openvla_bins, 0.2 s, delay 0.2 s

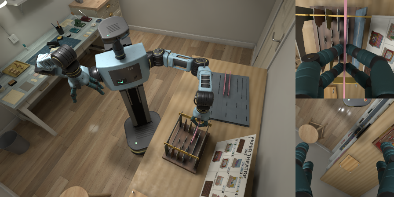R -279 -23 812, 13 60 79, 96 -27 5, 112, tips 19 -66 131, 19 66 131, -19 66 131, -19 -66 131. L 286 130 952, 13 59 80, 88 30 -37, 0, tips 19 7 130, 19 -7 131, -19 -7 130, -19 7 130. Base. Camera 1162, -13 -60 -79

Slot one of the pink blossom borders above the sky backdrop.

128 128 128 128 128 128 255 128 128 128 128 128 128 128 128 128 128 128 128 129 140 139 128 128 128 0 128 128 128 128 128 128 128 128 128 128 128 128 128 128 128
